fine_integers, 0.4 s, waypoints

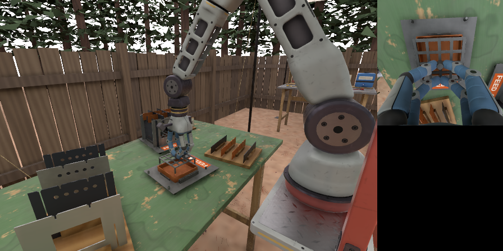R 720 87 87, 0 0 -100, 99 -15 0, 9, tips 18 -12 146, 18 13 146, -18 6 144, -18 -6 143. Camera 274 558 414, 62 -72 -32, -76 -65 -2
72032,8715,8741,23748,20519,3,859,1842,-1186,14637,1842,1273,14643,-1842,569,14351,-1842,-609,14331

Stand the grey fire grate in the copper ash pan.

71986,8665,6784,23761,20516,11,0,1842,-169,14210,1842,-367,13897,-1842,-261,13967,-1842,80,14032
